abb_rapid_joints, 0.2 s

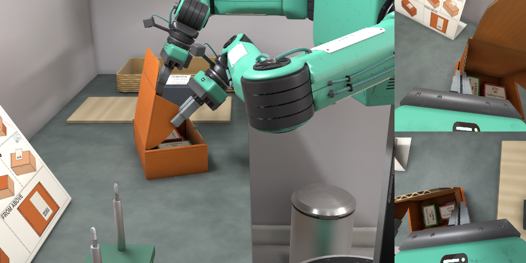R joints 88 42 -88 121 62 -85 79, 572 -140 156, 46 2 -89, 1 -100 -1, 3. L joints 82 26 -94 125 -149 100 -77, 552 57 135, 75 7 -66, 11 -99 2, 3. Torso joints 606. Base. Camera 678 1111 518, -15 -92 -36, -98 17 -3
T_ROB_R: MoveAbsJ [87.5,42.0,-87.6,120.9,61.8,-85.3,79.4], vmax, fine, tool0;
T_ROB_R: g_MoveTo 2.6;
T_ROB_L: MoveAbsJ [81.6,26.5,-94.3,125.4,-148.8,99.7,-77.2], vmax, fine, tool0;
T_ROB_L: g_MoveTo 2.5;
Set_torso [605.8];
Set_base [0.0,0.0,0.0];

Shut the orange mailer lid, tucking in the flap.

T_ROB_R: MoveAbsJ [84.2,44.1,-91.5,129.2,43.9,-84.1,87.8], vmax, fine, tool0;
T_ROB_R: g_MoveTo 4.3;
T_ROB_L: MoveAbsJ [84.9,23.0,-107.6,127.7,-162.0,102.6,-66.1], vmax, fine, tool0;
T_ROB_L: g_MoveTo 4.4;
Set_base [0.1,-0.1,0.0];
